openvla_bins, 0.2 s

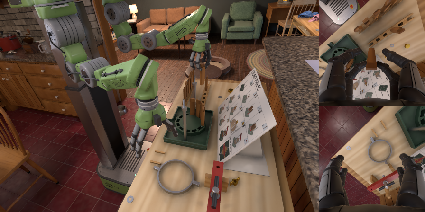R -15 118 593, 11 81 58, 84 -39 38, 126, tips 18 -74 147, 18 74 147, -18 74 147, -18 -74 147. L 229 -220 963, 11 80 58, 83 -40 40, 47, tips 18 31 147, 18 -31 146, -18 -18 148, -18 17 148. Base. Camera 668, -11 -81 -58

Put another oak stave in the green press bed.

128 128 128 128 128 128 255 128 128 128 128 128 128 128 128 128 128 128 128 122 142 84 131 154 145 94 128 128 128 128 128 128 128 128 128 128 128 128 128 128 128
